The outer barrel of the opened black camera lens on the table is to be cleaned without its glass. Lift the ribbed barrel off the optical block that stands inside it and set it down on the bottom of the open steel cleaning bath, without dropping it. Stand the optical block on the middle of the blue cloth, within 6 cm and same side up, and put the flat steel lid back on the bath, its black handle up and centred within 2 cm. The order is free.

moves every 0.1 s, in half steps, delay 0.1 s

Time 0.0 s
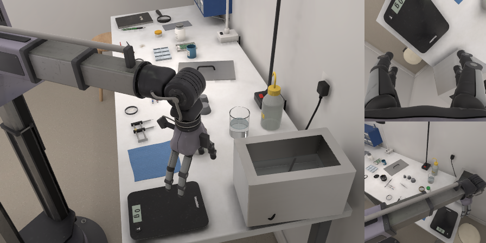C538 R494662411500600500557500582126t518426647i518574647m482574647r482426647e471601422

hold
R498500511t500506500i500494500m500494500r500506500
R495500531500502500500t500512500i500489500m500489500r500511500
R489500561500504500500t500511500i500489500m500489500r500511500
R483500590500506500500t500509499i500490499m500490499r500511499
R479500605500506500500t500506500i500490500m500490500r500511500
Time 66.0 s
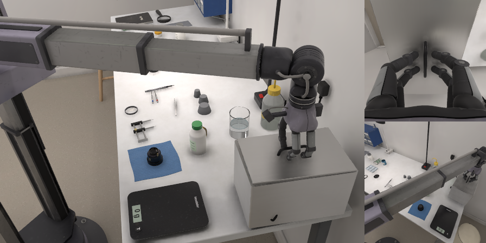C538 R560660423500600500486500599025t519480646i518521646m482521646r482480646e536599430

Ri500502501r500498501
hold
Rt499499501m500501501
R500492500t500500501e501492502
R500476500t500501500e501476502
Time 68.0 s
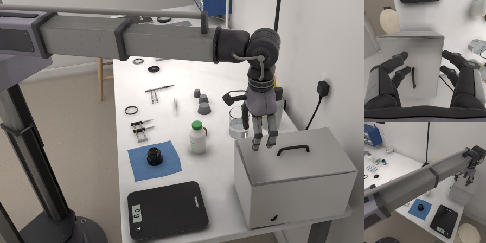C538 R535652431500600500486500599068t519458647i518542647m482542646r482458646e511590438

R465500510
R486500505
hold
R500500500
hold
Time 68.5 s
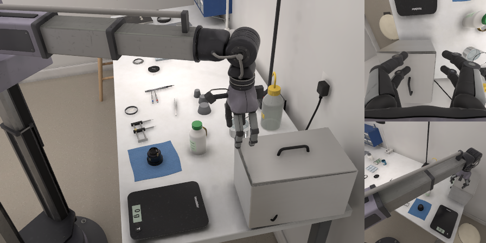C538 R527652433500600500486500599069t519457647i518542647m482543646r482458647e503590440

hold
hold
hold
hold
hold
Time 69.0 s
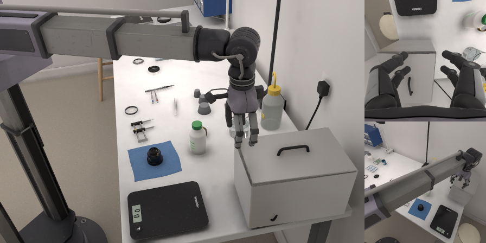C538 R527652433500600500486500599069t519457647i518542647m482543646r482458647e503590440

hold
hold
hold
hold
hold
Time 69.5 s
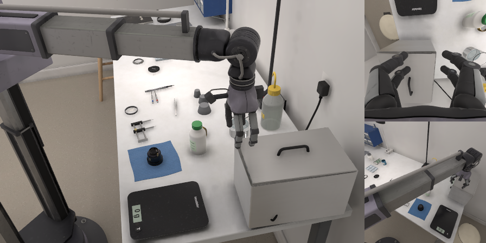C538 R527652433500600500486500599069t519457647i518542647m482543646r482458647e503590440

hold
hold
hold
hold
hold
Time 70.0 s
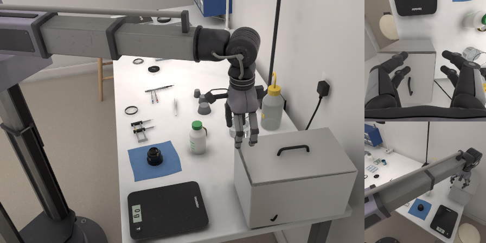C538 R527652433500600500486500599069t519457647i518542647m482543646r482458647e503590440

done
